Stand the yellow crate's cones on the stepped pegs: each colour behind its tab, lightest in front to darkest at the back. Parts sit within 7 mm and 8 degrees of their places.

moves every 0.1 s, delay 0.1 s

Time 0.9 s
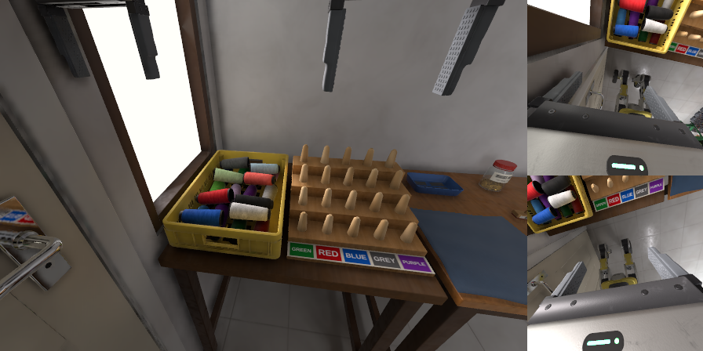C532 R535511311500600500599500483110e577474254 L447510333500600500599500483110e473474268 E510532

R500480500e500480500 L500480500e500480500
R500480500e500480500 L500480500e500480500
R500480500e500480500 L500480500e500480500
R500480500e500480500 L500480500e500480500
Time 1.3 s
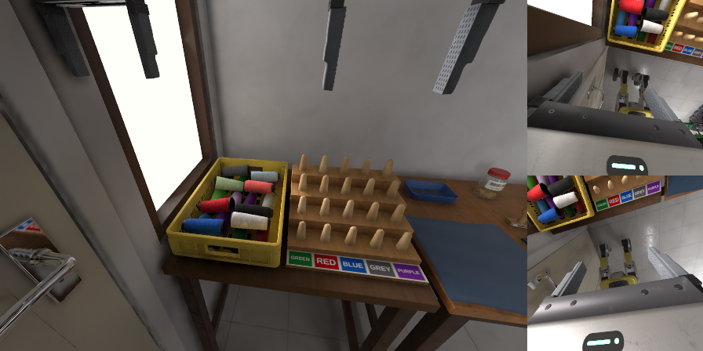C532 R535511311500600500599500483110e577474254 L447510333500600500599500483110e473474268 E510532

R500480500e500480500 L500480500e500480500
R500480500e500480500 L500480500e500480500
R500481500e500480500 L500481500e500480500
R500481500e501480500 L500482500e501480500
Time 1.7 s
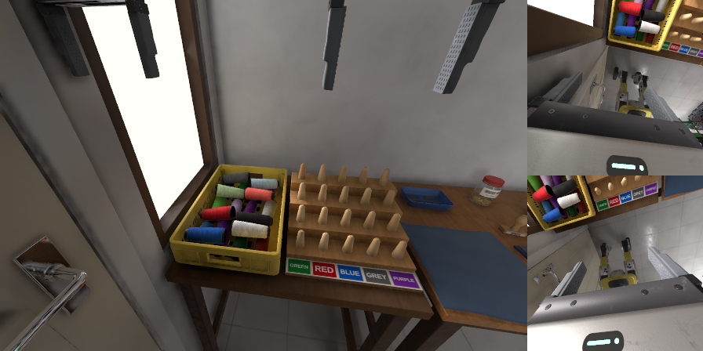C532 R535511311500600500599500483110e577474254 L447510333500600500599500483110e473474268 E510532

R500480500e500480500 L500480500e500480500
R500481500e500480500 L500480500e500480500
R500483500e501480500 L500483500e501480500
R500487500e502481500 L500488500e502481499
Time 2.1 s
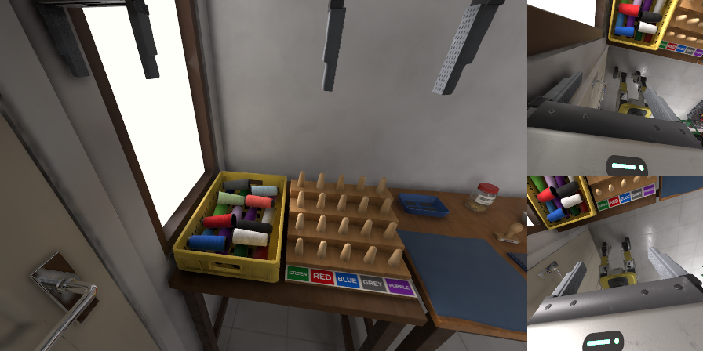C532 R535511311500600500599500483110e577474254 L447510333500600500599500483110e473474268 E510532

R500494500e502489500 L500493500e501489500
L500498500
hold
hold
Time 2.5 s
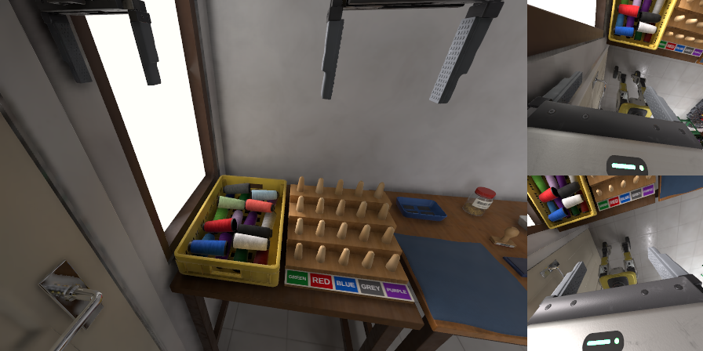C532 R535513311500600500599500483110e578473254 L447512333500600500599500483110e474473267 E510532

R500499500
hold
B500500496
B502500487
B503500474
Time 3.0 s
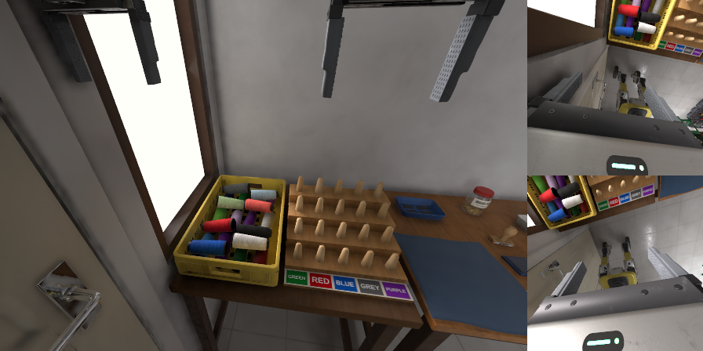C532 R535513311500600500599500483110e577473255 L447512333500600500599500483110e474473267 E510532

B505500461
R502499500 L502500501 B506500450
B507499441
R501500500 B508499434
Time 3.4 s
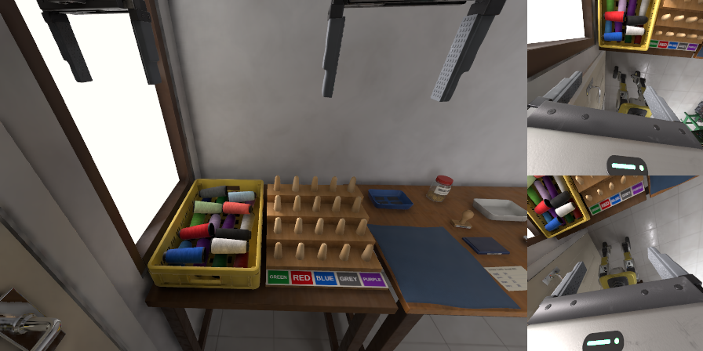C532 R536513311500600500599500483110e577473256 L447512333500600500599500483110e473473267 E510532

L501499500 B509500429
B509500426
L500500500 B509499425
B509499428
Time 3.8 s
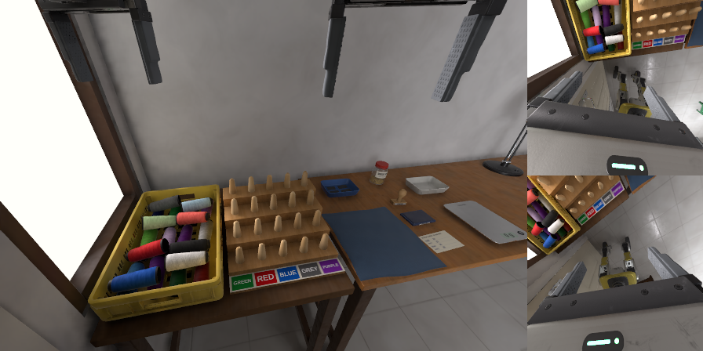C532 R536513311500600500599500483110e577473256 L447512333500600500599500483110e472473266 E510532

B508499433
B507500439
B506500448
B505500458
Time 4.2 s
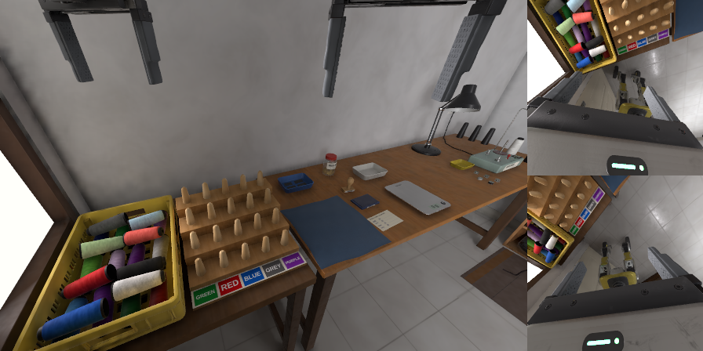C532 R536513311500600500599500483110e577473255 L447512333500600500599500483110e473473267 E510532

L499500499 B504500470
R499500500 B502500483
L497499499 B501500493
B504500491
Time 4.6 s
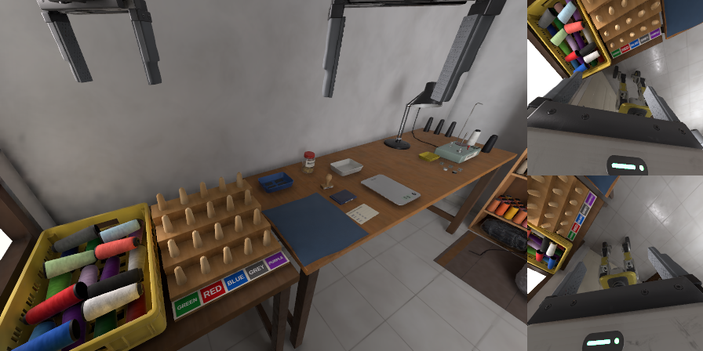C532 R535513311500600500599500483110e577473254 L447512333500600500599500483110e474473267 E510532

L499500500 B509500480
L502501502 B515499466
L503501502 B521499455
B525499445
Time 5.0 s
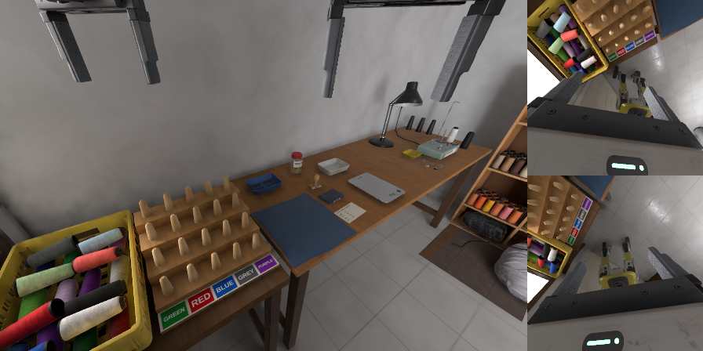C532 R535513311500600500599500483110e577473255 L447512333500600500599500483110e473473266 E510532

L501500501 B528499437
R501500500 L501500501 B531498431
B533498427
B533497425
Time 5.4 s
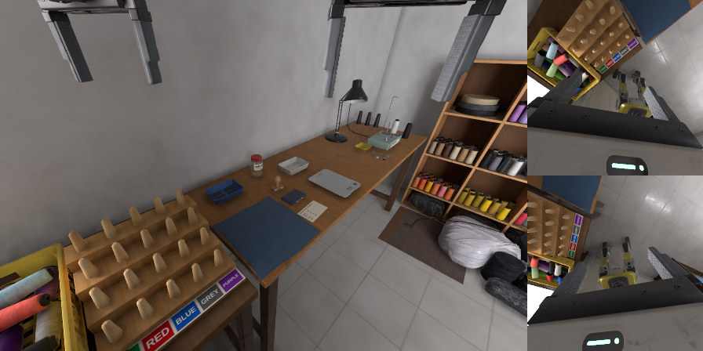C532 R536513311500600500599500483110e576473255 L447512333500600500599500483110e472473265 E510532

B533497425
B532498428
B530498432
B527498439
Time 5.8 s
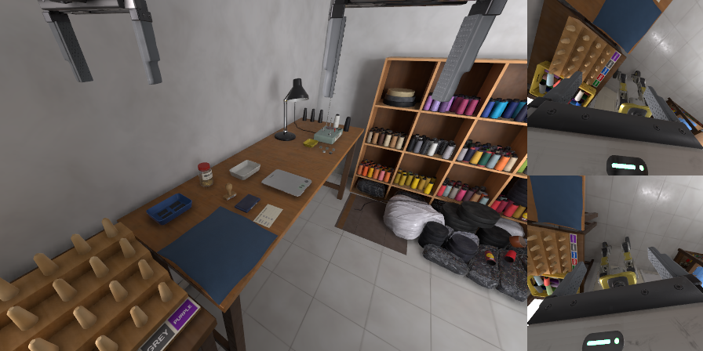C532 R536513311500600500599500483110e576473254 L447512333500600500599500483110e472473265 E510532

B524499447
B520500457
B514500468
B508500480
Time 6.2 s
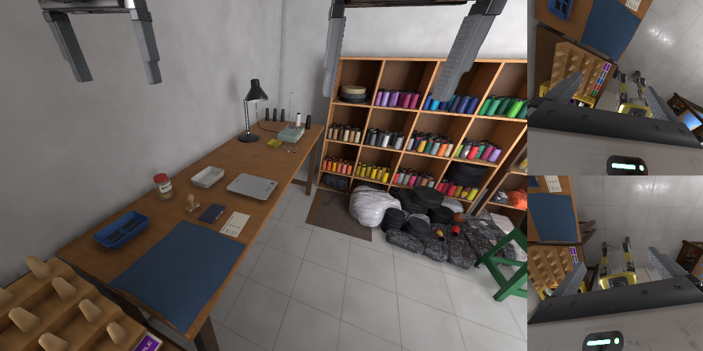C532 R536513311500600500599500483110e577473254 L447512333500600500599500483110e473473266 E510532

R499499499 L499499498 B503500492
R498499499 L498499498 B501500504
B501500515
B502500525
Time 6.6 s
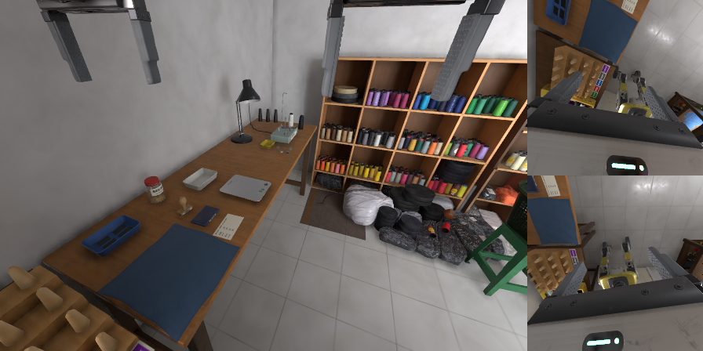C532 R535513311500600500599500483110e578473254 L447512333500600500599500483110e474473268 E510532

B504500535
L499500500 B505500544
R499500501 B505500552
B505500559
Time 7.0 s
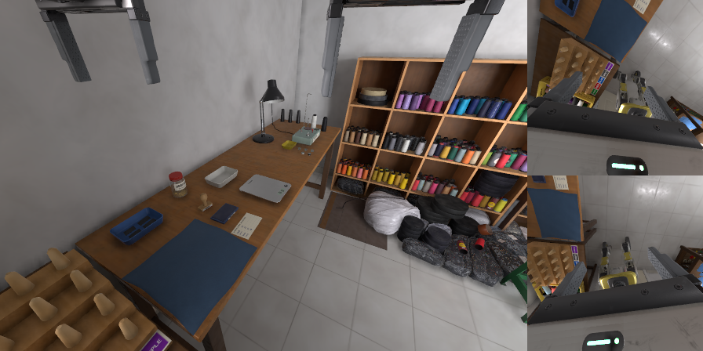C532 R535513311500600500599500483110e578473253 L447512333500600500599500483110e474473268 E510532

L499500499 B506500565
B507501571
B507501575
R499500500 B507500577
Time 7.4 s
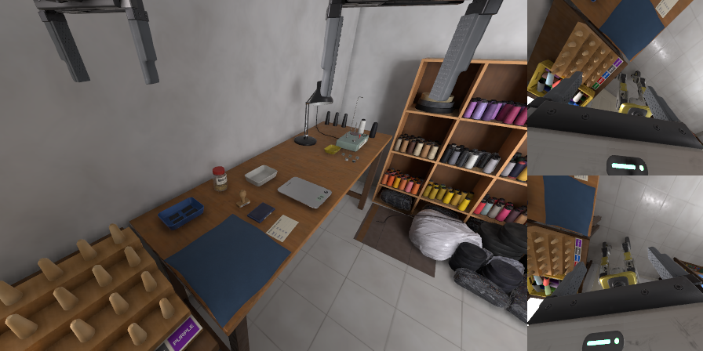C532 R535513311500600500599500483110e578473252 L446512333500600500599500483110e475473268 E510532

B507500578
B507501578
B507501577
B507500574
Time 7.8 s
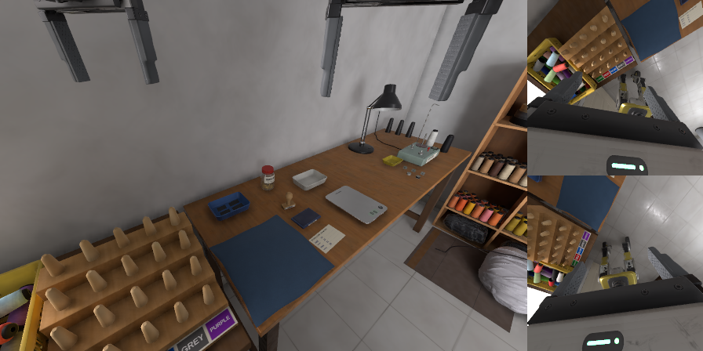C532 R535513311500600500599500483110e578473252 L446512333500600500599500483110e475473268 E510532

B507500569
B506500564
B505500557
B504501550
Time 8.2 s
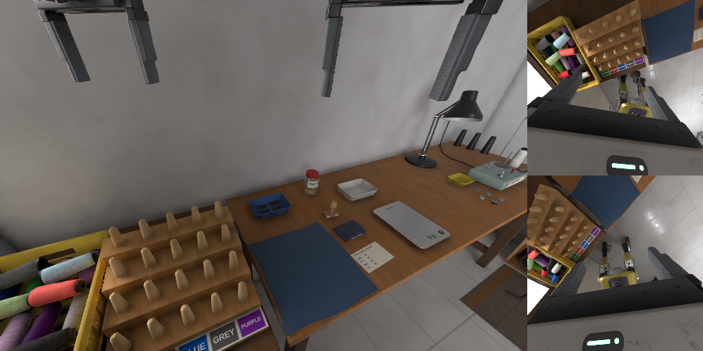C532 R535513311500600500599500483110e578473252 L446512333500600500599500483110e475473268 E510532

B504501541
L501500500 B503500532
R501500500 B502500523
L502500500 B501500513
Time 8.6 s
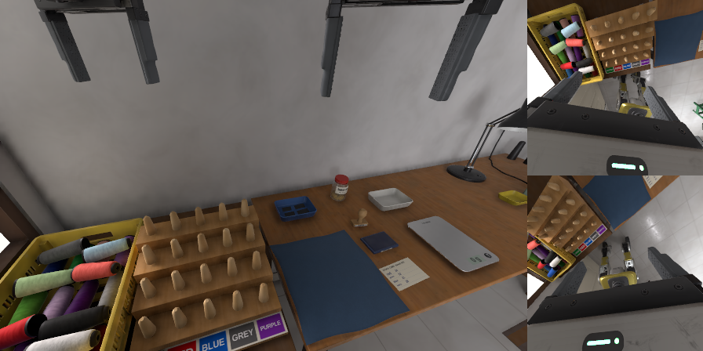C532 R535513311500600500599500483110e578473254 L447512333500600500599500483110e474473268 E510532

R501500499 L501500500
hold
hold
hold
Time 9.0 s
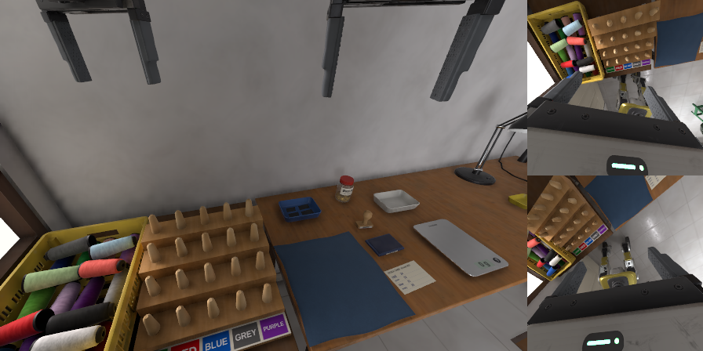C532 R535513311500600500599500483110e577473254 L447512333500600500599500483110e474473268 E510532

hold
hold
L499503503501501500500
L496507507501503501500
L491512512502506503500
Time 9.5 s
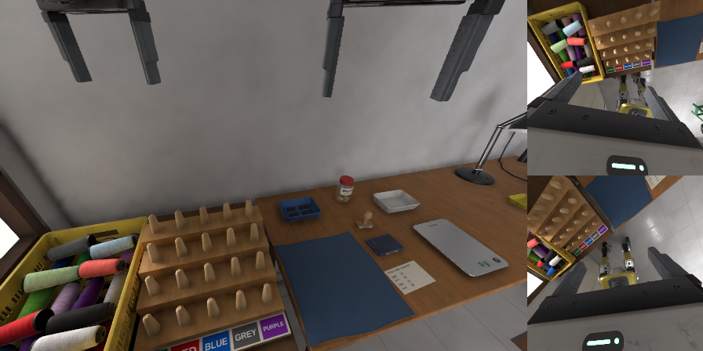C532 R535513311500600500599500483110e577473254 L447512333500600501598500482110e474473268 E510532

L487517517503509504500e503507511
L484522520504511505500e504509514
L480527524505513507500e503511516
L475530526505515509500e503513518
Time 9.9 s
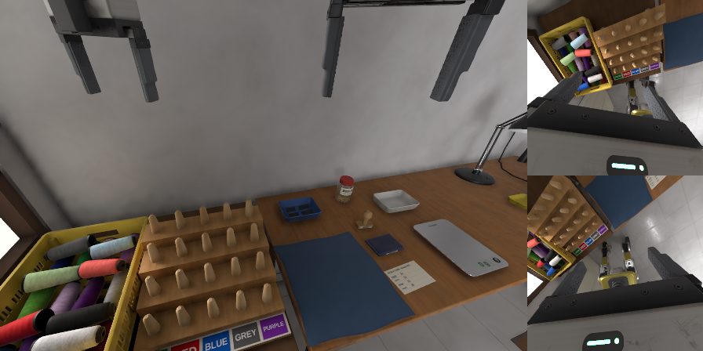C532 R535513311500600500599500483110e577473254 L441520340495600505595507470110e474475273 E510532

L471533528504517512500e503515520
L466536528503519515500e504517522
L461537527503521517500e504520523
L457537524501523520500e504523523
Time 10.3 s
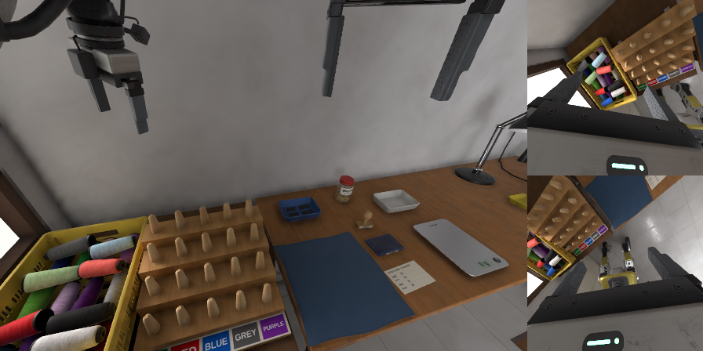C532 R535513311500600500599500483110e577473254 L428534352480597514582524448110e475482282 E510532

L453536522499524523500e504526523
L451534519497525526500e504528523
L449530515494526528500e504530521
L449525510491526531500e504532520
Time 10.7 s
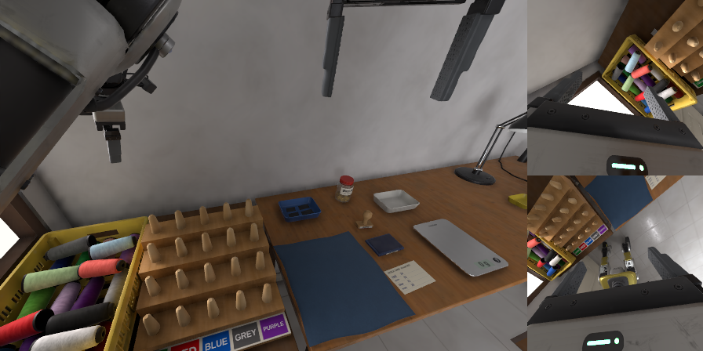C532 R535513311500600500599500483110e577473254 L408550362456587524546545423110e476493292 E510532

L450520507488525533500e504534519
L452514504486524535500e504535517
L456508501483523536500e503536515
L461502499481522537500e503537513
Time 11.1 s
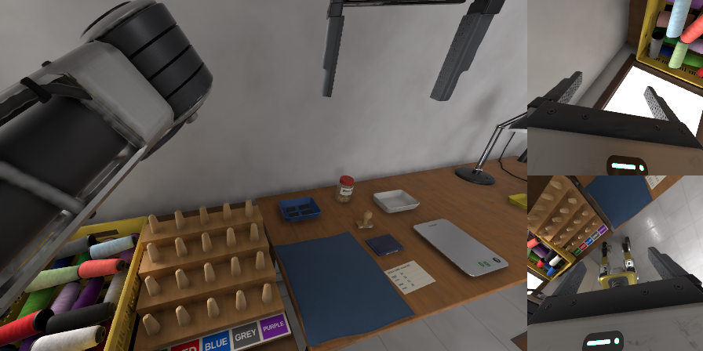C532 R535513311500600500599500483110e577473254 L386560365430563532492538408110e477507300 E510532

L467497498480520537500e503536510
L473494497479517537500
L479492496478514536500
L485490497479512534500e501532504
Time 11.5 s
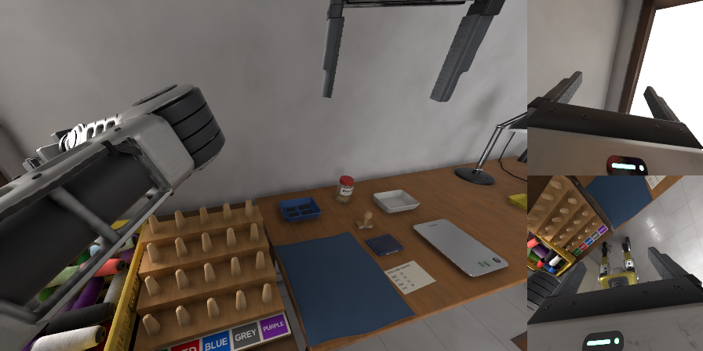C532 R535513311500600500599500483110e577473254 L371559364414531542454492411110e478523305 E510532

L491489498481511532500e499528503
L494489497482509530500e501526501
L498491498484507526500e500524500
L501492499487505523500e501520499
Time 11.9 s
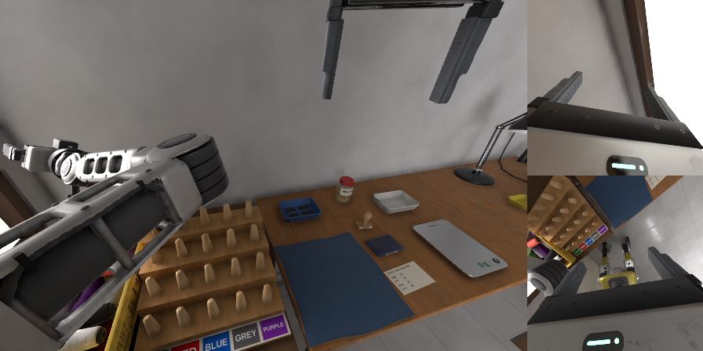C532 R535513311500600500599500483110e578473254 L366555363414503551456444429110e478536307 E510532

L502492499489504519500e500516499
L502495499491504515500e500513499
L502496500494503510500e498509500
L501498500497501505500e499504500
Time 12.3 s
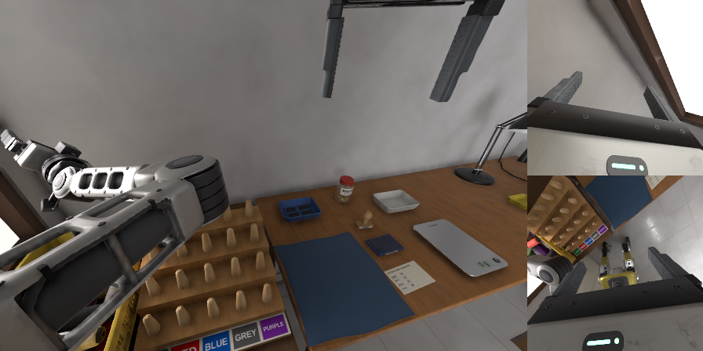C532 R535513311500600500599500483110e577473254 L367552362420487558472422444110e478543306 E510532

hold
hold
L500501500500500500500
hold
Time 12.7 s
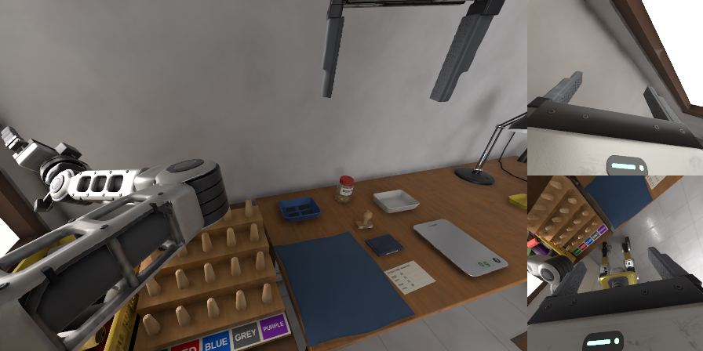C532 R535513311500600500599500483110e577473254 L367551362421485559475419447110e477544306 E510532

hold
L499499499501500500500
L494497497503500500500
L487495494505499501500e490509503
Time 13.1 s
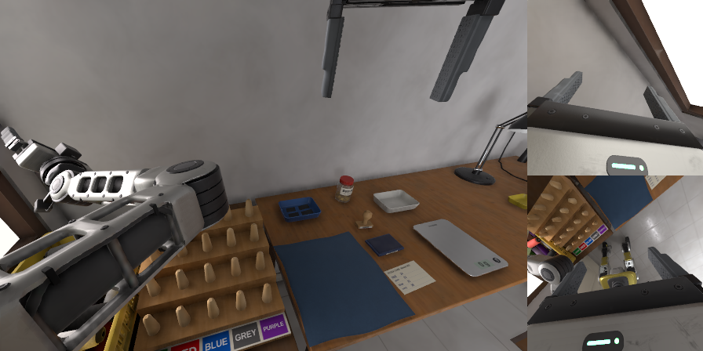C532 R535513311500600500599500483110e577473254 L367551362421485559475420446110e477544306 E510532

L482492490507500502500e487515503
L478489487509501502500e484518503
L473484484510501503500e479521503
L472481483512503504500e474525502
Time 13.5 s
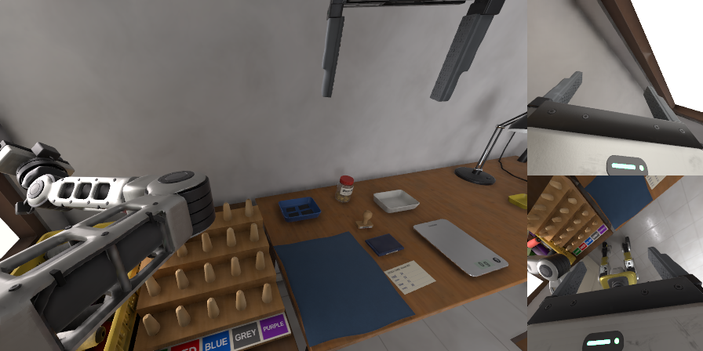C532 R535513311500600500599500483110e577473254 L358546357422476557477426437110e472550307 E510532

L472476481513505506500e469529500
L475472482513507507500e465532497
L480468484511511507500e462533493
L486465487510515508500e458534488
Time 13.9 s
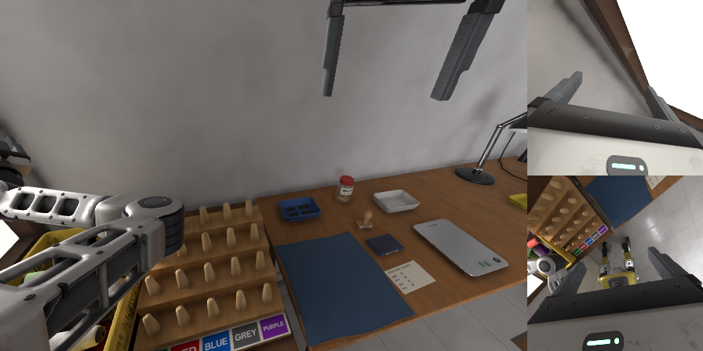C532 R535513311500600500599500483110e577473254 L347535349430458558477437426110e459562307 E510532

L494465492507518508500e455534483
L503468499504522507500e453533478
L512472506500525506500e451529474
L521479513494527504500e450524470
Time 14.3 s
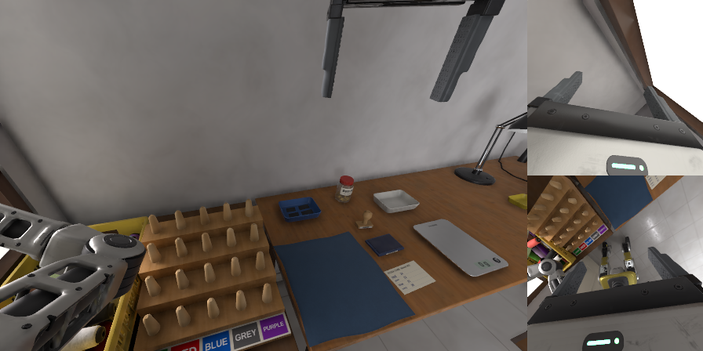C532 R535513311500600500599500483110e578473254 L345521347454446571462440430110e439576300 E510532

L529490519488528501500e450519466
L534503523483528498500e451513464
L537517526478526495500e453506463
L539530525474523493500e456500462
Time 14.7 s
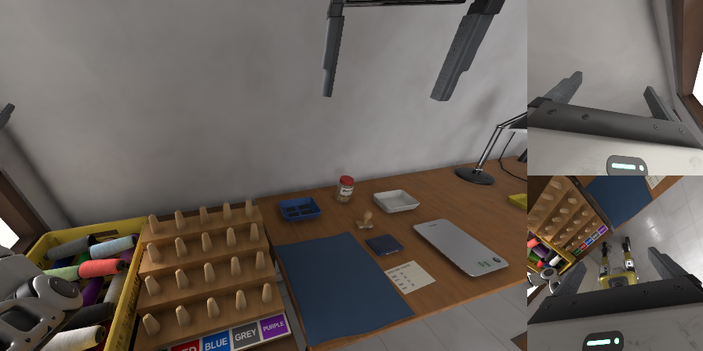C532 R535513311500600500599500483110e577473254 L358518356489464593439429465110e417585286 E510532

L538541521470520491500e459495464
L534551516467515490500e462489467
L529558510466510490500e466485469
L523561502466506490500e470482472
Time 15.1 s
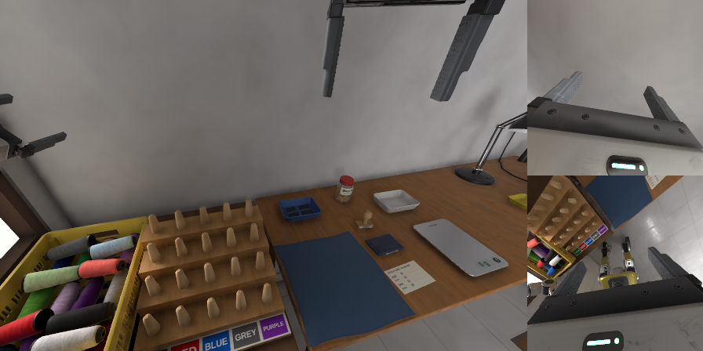C532 R535513311500600500599500483110e577473254 L374538365513510599426435517110e399583270 E510532

L517562495467502490500e474480477
L512559490469499492500e478480481
L508553487471497494500e481479485
L505546484474495496500e485481489
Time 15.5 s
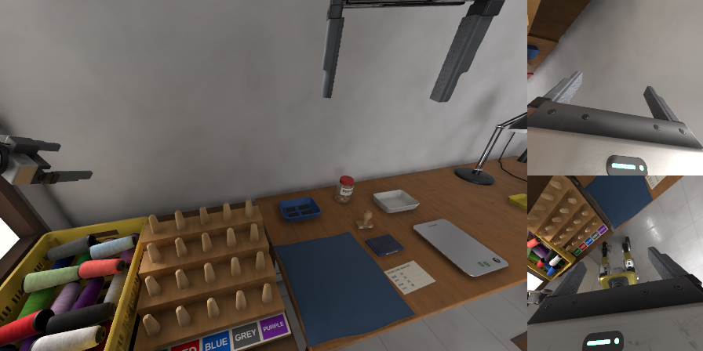C532 R535513311500600500599500483110e578473254 L381565362519553583419461544110e388575259 E510532

L502539484478494497500e489484491
L500531485483495498500e491486493
L499522488488496499500e494490496
L499514492492498500500e496493497
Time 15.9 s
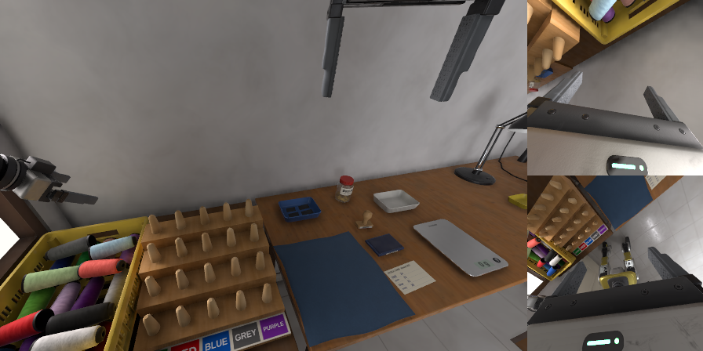C532 R535513311500600500599500483110e577473254 L382581356516575564414479546110e383567255 E510532

L500506496496499500500
L500501499
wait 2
E509506
E532521
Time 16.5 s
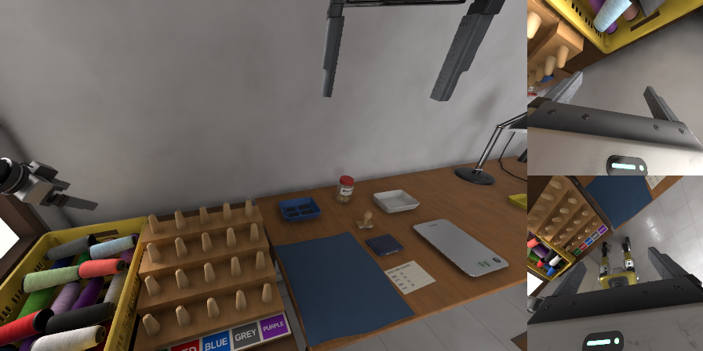C532 R535513311500600500599500483110e577473254 L382583354515578560413482546110e381566254 E510532

E561541
E581555
E582555
E560540
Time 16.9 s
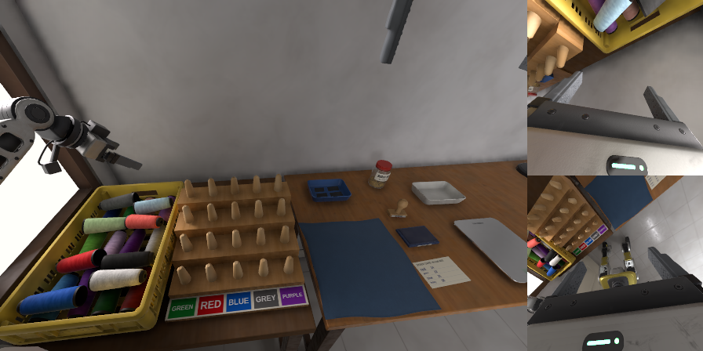C540 R552510304500600500593500463110e582470239 L411580378528578556424482563110e390562279 E522540

hold
hold
hold
hold
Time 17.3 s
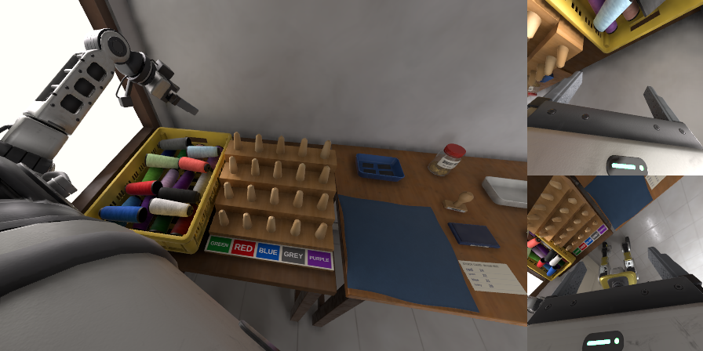C548 R567507293500600500584500445110e582467224 L444577395539578549439482577110e403559303 E534548

hold
hold
L490509505499501505500
L480518510498504512475
L469525513497508519500
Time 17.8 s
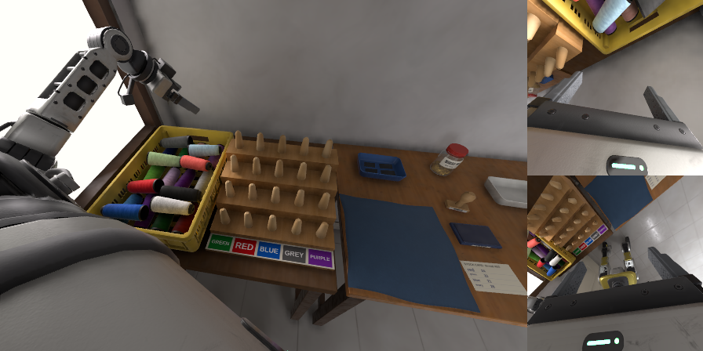C548 R567507293500600500583500445110e582467224 L443578396537579548440480578110e403558304 E534548

L461529513496512523460
L454529512494514525471
L452526510493516525500
L456521507493517524500
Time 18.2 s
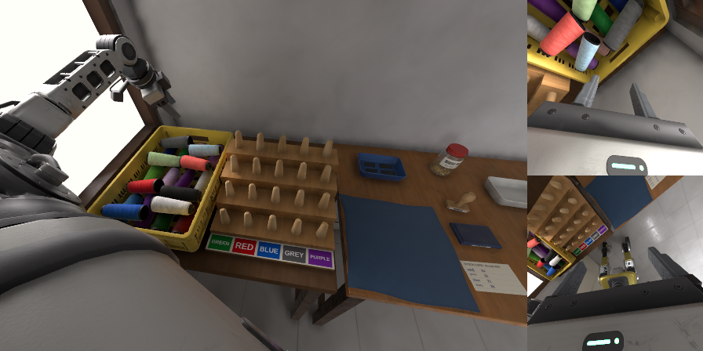C548 R567507293500600500583500445110e582467224 L427590401516591538463470588056e405551310 E534548

L464516504492517522500
L474511502493514517500
L484508501495511512500
L493505501498506506500
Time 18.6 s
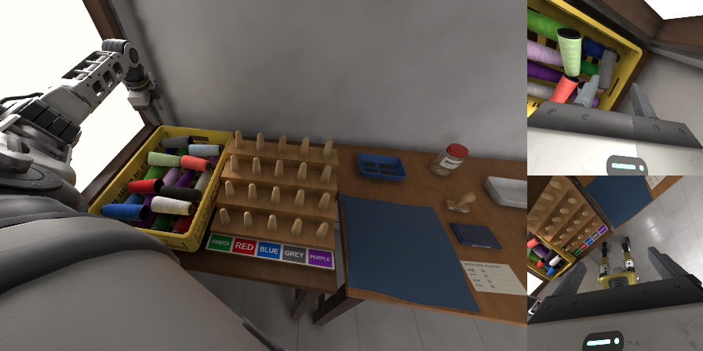C548 R567507293500600500583500445110e582467224 L410598403494596526494474596056e412550317 E534548

hold
L500500500500500500500
hold
R500501500
R500505500e500505500 L501505500e500505500
R500513500e500513500 L501513500e500513500
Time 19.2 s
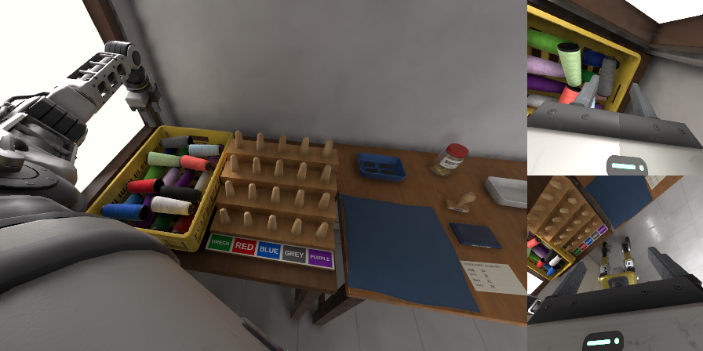C548 R567507293500600500583500445110e582467224 L408599403490597524501476597056e413550318 E534548

R500520500e500519500 L500521500e500520500
R500524500e502522500 L500525500e501522500
R500525500e502521500 L500525500e501522500
R500522500e500520500 L500521500e500520500
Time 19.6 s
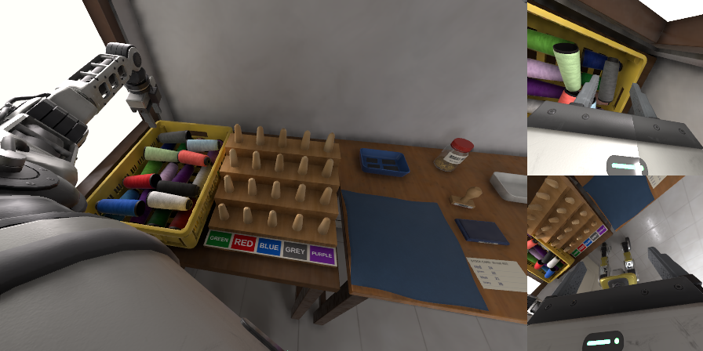C548 R567508293500600500583500445110e583467224 L408600403490597524501476597056e413551318 E534548

R500519500e499520500 L500518500e500519500
R500514500e498519501 L500514500e500518500
R500507500e497513501 L500508500e500512501
hold
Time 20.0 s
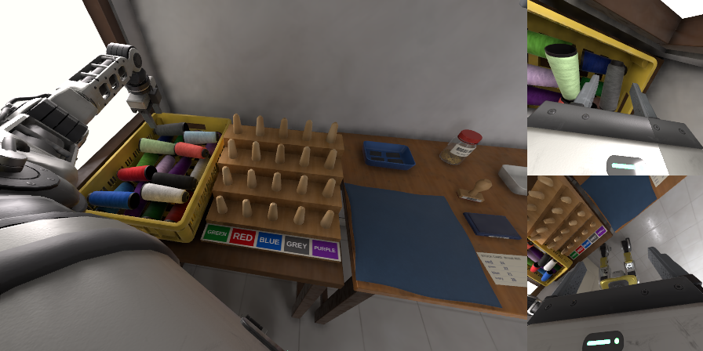C548 R567508293500600500583500445110e583467224 L408600403491597524501476597056e413551318 E534548

L500499500
R500501500
hold
L500502500500500500493
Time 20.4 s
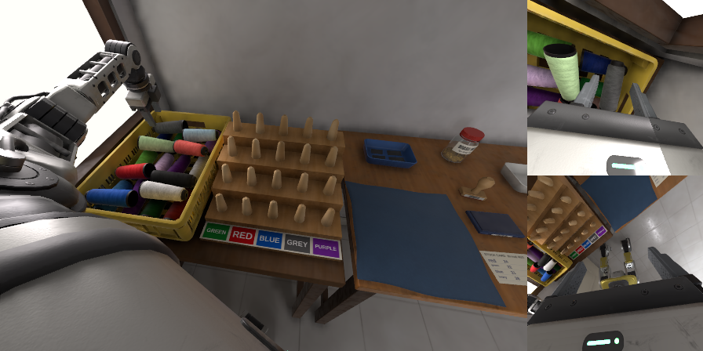C548 R567506293500600500583500445110e582467224 L408599403490596524501475597056e413550318 E534548

L499509502500500498500
L499519505500500495500
L501525507500500495500
L502526507
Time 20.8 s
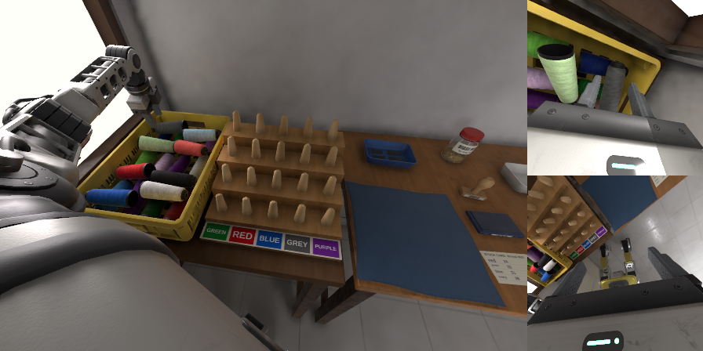C548 R567507293500600500583500445110e582467224 L408603404494597524500476597049e415552319 E534548

L502522506
L502516504
L501509502
L499503501500499500500
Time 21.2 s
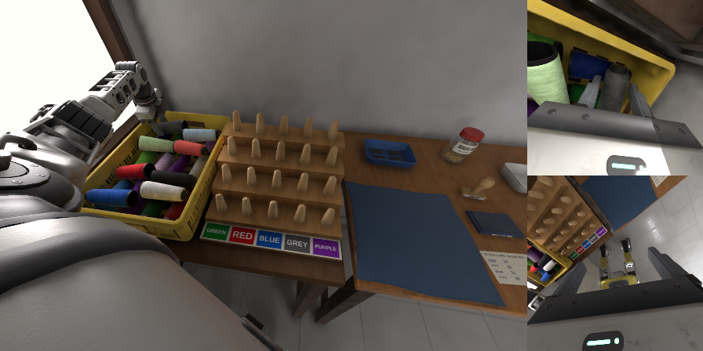C548 R567507293500600500583500445110e582467224 L409612407496597524500476597049e421554322 E534548

hold
L501500500500500500482
L501500500
hold
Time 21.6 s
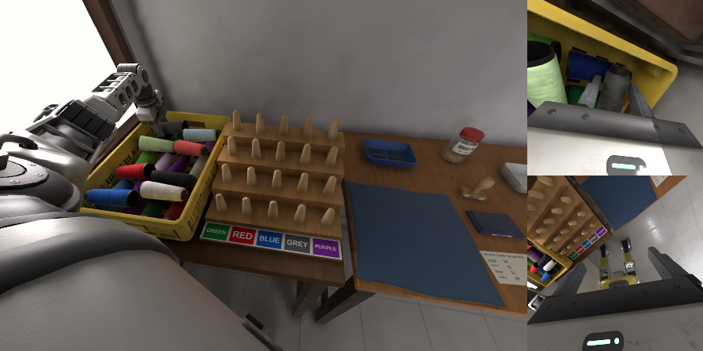C548 R567507293500600500583500445110e582467224 L409613407496597524499476597040e422554323 E534548

hold
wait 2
R500499500 L500498500
R500493500e500493500 L500493500e500492500
R500485500e500484500 L499485500e500483500
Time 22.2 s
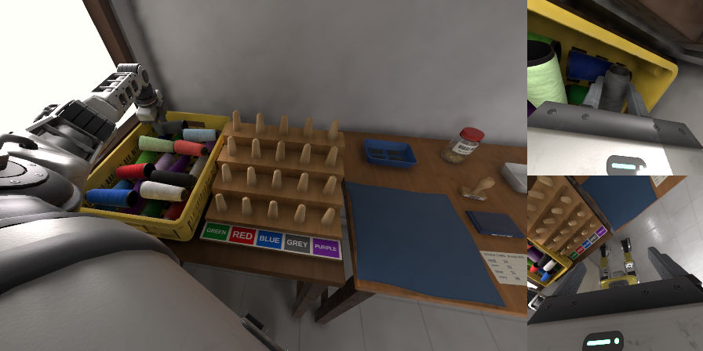C548 R567506293500600500583500445110e582467224 L409613407496597524499476597040e422554323 E534548

R500478499e500479500 L499477500e499478500
R500475499e499479501 L500474499e498478499
R500475500e499479501 L500474499e498479499
R500478500e500479501 L500478500e500479500
